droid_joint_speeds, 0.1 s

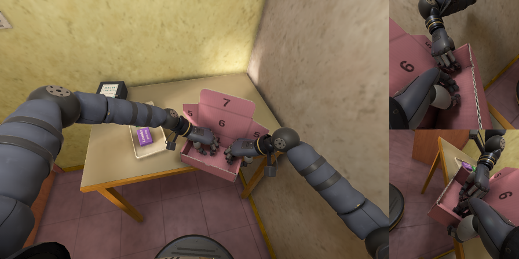R joints 19 38 -35 107 61 -69 -34, 442 -139 829, 0 -3 -100, 34 94 -3, 24, tips 16 30 123, 21 68 125, 4 70 124, -12 68 122, -28 70 110. L joints 79 20 -122 76 -19 28 91, 486 -27 820, -8 -23 -97, 0 97 -23, 11, tips 15 -35 123, 21 -61 125, 4 -60 125, -13 -62 122, -28 -63 109. Torso joints 739. Base. Head 3 52. Camera 120 3 1443, 61 4 -79, 6 -100 0

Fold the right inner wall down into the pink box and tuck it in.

[-0.08, 0.05, 0.07, 0.02, 0.12, 0.09, -0.08, 0.91, -0.002, 0.020, -0.001, 0.001, -0.015, 0.002, 0.000, 0.000, 0.000, 0.000, -0.022, -0.009, 0.000, 0.000, 0.000, 0.01, 0.00, -0.01, 0.01, 0.00, -0.01, 0.01, 0.61, 0.000, 0.000, 0.000, 0.000, 0.000, 0.000, 0.000, 0.000, 0.000, 0.000, 0.000, 0.000, 0.000, 0.000, 0.000, 0.000, 0.000, 0.000, 0.00, 0.00, 0.00]
